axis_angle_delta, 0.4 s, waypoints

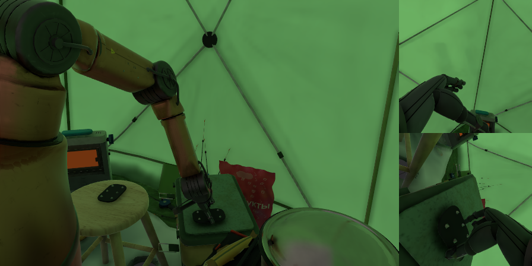R 194 -599 410, -13 -36 -92, 93 -37 1, 44, tips 12 0 105, 13 74 106, 5 38 53, -9 36 46. L 527 -8 952, 46 -76 -45, -87 -30 -39, 81, tips 13 10 103, 18 -89 104, 3 -89 105, -11 -90 102. Camera -533 -167 1024, 82 -45 -36, -48 -88 0

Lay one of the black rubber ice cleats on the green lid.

right position: 0.0 0.0 -0.3; rotation: -0.82 -0.53 -0.23 0.1; gripper: 2.8; thumb: 0.0 1.6 0.1; index: 0.1 -1.8 -0.1; middle: 0.0 0.0 0.0; ring: 0.0 -0.1 0.1
left position: 0.0 0.0 0.0
